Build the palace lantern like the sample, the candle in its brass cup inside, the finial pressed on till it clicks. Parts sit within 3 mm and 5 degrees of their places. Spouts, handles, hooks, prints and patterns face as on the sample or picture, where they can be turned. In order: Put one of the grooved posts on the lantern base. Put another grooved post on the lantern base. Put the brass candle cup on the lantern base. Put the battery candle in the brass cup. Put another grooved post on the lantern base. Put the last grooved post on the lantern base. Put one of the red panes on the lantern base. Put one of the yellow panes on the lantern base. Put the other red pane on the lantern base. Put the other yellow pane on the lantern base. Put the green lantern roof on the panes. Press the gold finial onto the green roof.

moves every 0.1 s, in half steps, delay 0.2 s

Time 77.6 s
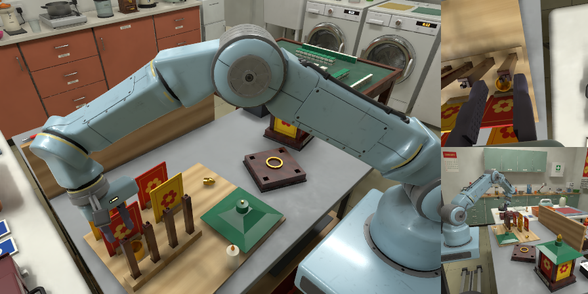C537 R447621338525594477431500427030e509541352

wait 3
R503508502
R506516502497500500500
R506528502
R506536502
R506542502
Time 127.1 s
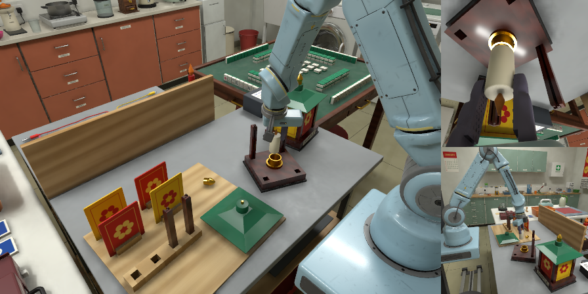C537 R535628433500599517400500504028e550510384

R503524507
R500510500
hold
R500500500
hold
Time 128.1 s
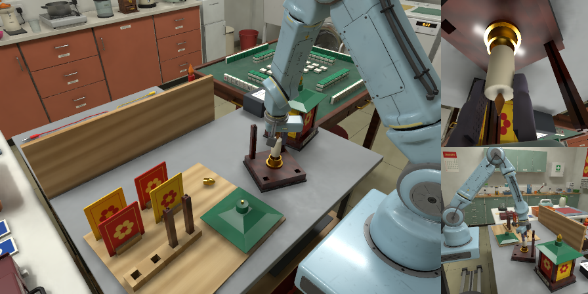C537 R537637438500598518400499503028e549515393

R500522500
R500526500
R500526500
R500520500
hold
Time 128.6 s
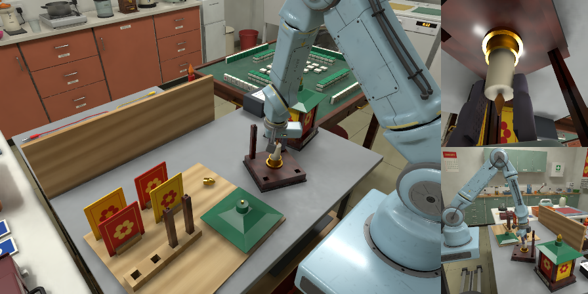C537 R537643439500598518400499503028e547519398

R500504500
hold
hold
R500500500
hold
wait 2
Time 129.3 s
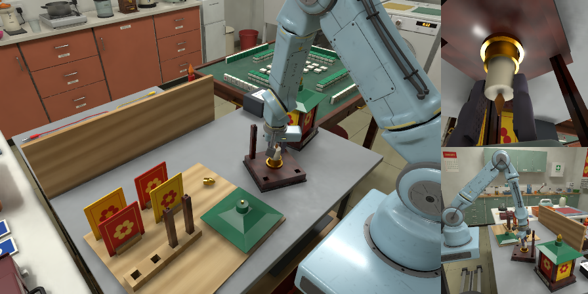C537 R537646439500598518400499503028e546521399

R500500500500500500516
hold
hold
hold
hold
R496498502
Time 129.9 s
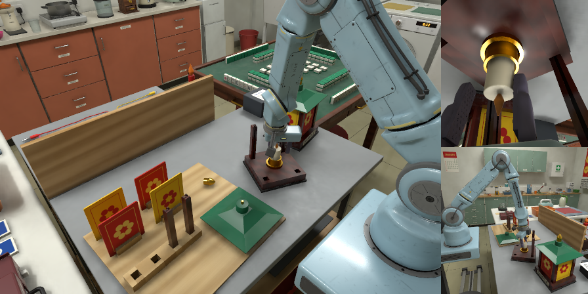C537 R537646438500598518400499503044e547521399

R494492501
R496482499
R496466499
R496442499
R489422492497504500500
R472416470490512500500
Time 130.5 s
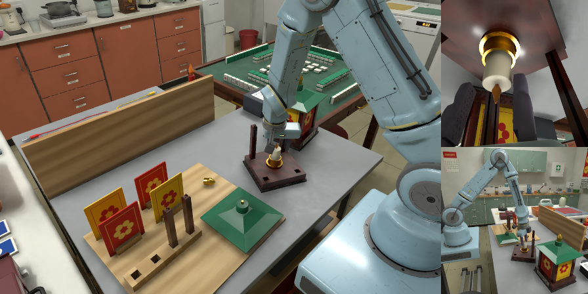C537 R536642439500598518400499503044e547518396

R453426449486518500500
R437448433484524501500
R427468424480526503486
R420480416479528505500
R419488413479528505500
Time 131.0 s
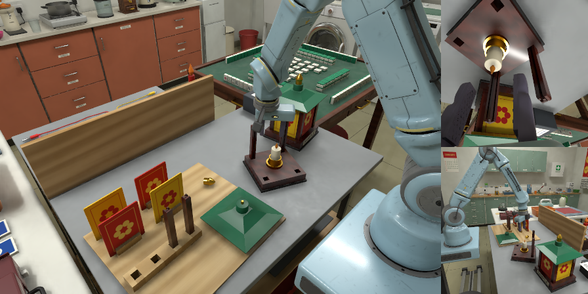C537 R529623431501599510401499513044e549508379

R421496415481528506500
R421500417483526507500
R420500416481526509500
R418500415480528511500
R417500417482528512500
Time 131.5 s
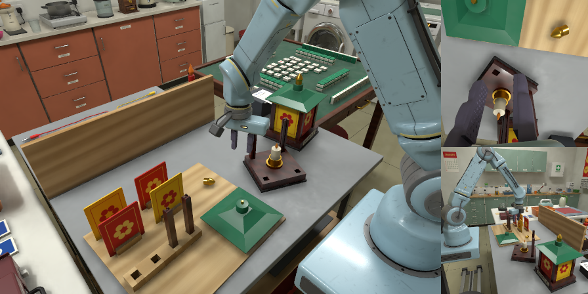C537 R505619406495599491409499541030e544508369

R420500419483526510500
R423500421485524511500
R427502426486522512500
R441506441490516510500
R458510458494510505500
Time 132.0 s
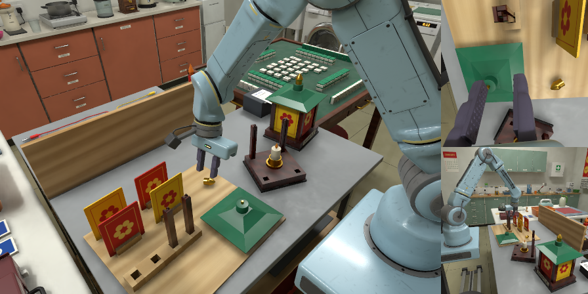C537 R484619383482596478422500562030e538511363

R476514475
R490514490
hold
hold
hold
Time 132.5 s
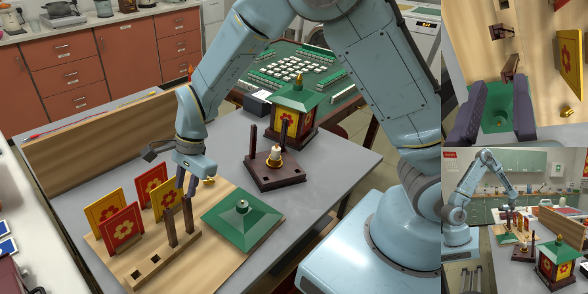C537 R474621373476594475427500569030e534513360

R500508500
R500516500
R501528498
R502538497
R502542497
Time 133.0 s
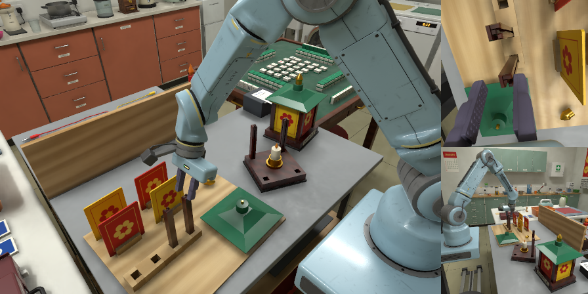C537 R474623373476594475427500569030e533514361

R502540497
R503528500
R501516498500500500470
R501508498
R501504498
